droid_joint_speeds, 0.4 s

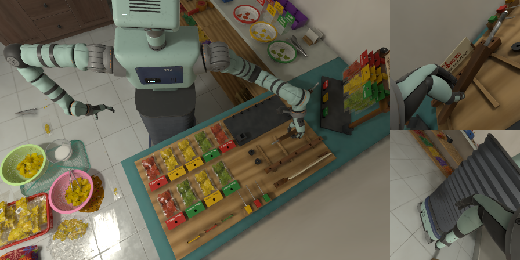R joints -29 95 -35 122 -81 41 40, 63 -378 712, 1 0 -100, -50 87 -1, 81, tips 13 -10 103, 18 89 104, 3 90 105. L joints -11 46 48 109 80 -96 33, 326 611 892, 2 1 -100, -91 -41 -2, 13, tips 13 -26 104, 17 -51 105, 3 -52 105. Torso joints 220. Base. Camera 655 73 1749, -40 7 -91, 8 100 4

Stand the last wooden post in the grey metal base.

[0.00, 0.00, 0.00, 0.00, 0.00, 0.00, 0.00, 0.00, 0.000, 0.000, 0.000, 0.000, 0.000, 0.000, 0.000, 0.000, 0.000, -0.16, -0.05, 0.19, 0.17, 0.68, 0.00, 0.35, 0.99, 0.000, 0.000, 0.000, 0.000, 0.000, 0.000, 0.000, 0.000, 0.000, 0.000, 0.000, 0.000, 0.000]
